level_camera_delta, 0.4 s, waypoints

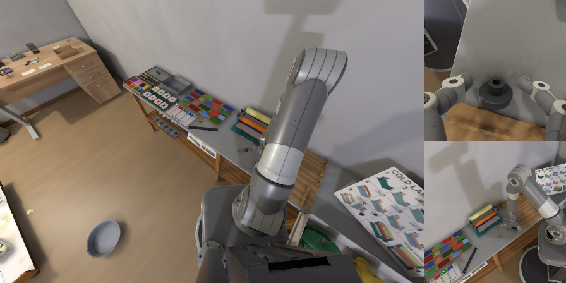R 291 867 383, 2 100 -1, 33 0 94, 65, tips 0 -45 176, 30 122 159, 0 43 177, -30 124 157. Base. Camera 899, 0 84 54, 100 0 0

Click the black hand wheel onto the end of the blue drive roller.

R503500500511500534501t500500500i500504496m500500500r500499500
